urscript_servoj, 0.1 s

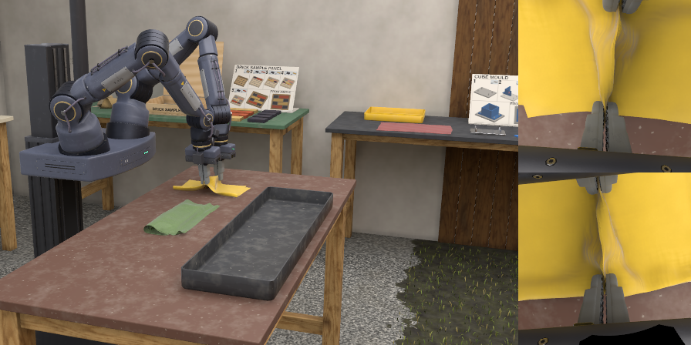R joints -10 61 18 103 -54 33 -17, 417 28 45, 1 16 -99, 100 -7 0, 3. L joints -9 52 -3 109 -41 27 -49, 427 133 32, 0 0 -100, -100 6 0, 3. Torso joints 573. Base. Camera 1222 -1916 618, -29 92 -25, 95 30 1
servoj([-0.1794, 1.0586, 0.3206, 1.7948, -0.9384, 0.5803, -0.2942]) # right
rq_move(248) # right
servoj([-0.1613, 0.9054, -0.0595, 1.9091, -0.7092, 0.4717, -0.8528]) # left
rq_move(249) # left
set_torso([0.573])
set_base([0.000, 0.000, 0.0000])

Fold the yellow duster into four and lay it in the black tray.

rq_move(243) # right
servoj([-0.1623, 0.8830, -0.0524, 1.9207, -0.7035, 0.4848, -0.8564]) # left
rq_move(255) # left
